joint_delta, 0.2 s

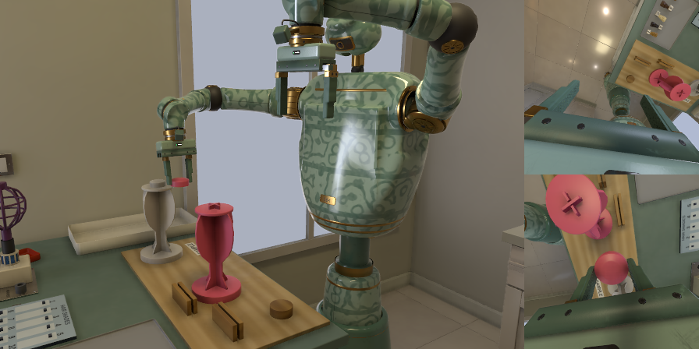R joints 100 63 -103 100 -108 91 -73, 451 -328 342, 4 16 -99, 99 -15 1, 54. L joints 132 32 -113 77 163 -120 82, 487 216 578, 1 0 -100, 0 -100 0, 110. Torso joints 499. Base. Camera 1096 782 628, -65 -73 -21, -75 66 0

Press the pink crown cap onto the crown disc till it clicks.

R528487511518501539516490 L499500500500499501499500
